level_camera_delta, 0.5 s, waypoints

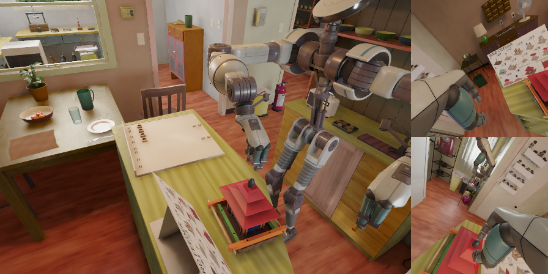R 179 529 628, 0 100 0, 28 0 -96, 16, tips 21 33 153, 23 83 155, 9 55 92. L 406 476 363, -1 100 0, 77 0 63, 15, tips 21 -33 153, 23 -83 155, 8 -54 93. Base. Camera 822, 1 56 83, 100 -2 0

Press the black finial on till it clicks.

R515485602500500499499t500500500i500500500m500500501 L499499501500500500499t500500500i500501500m500500500 B500500500
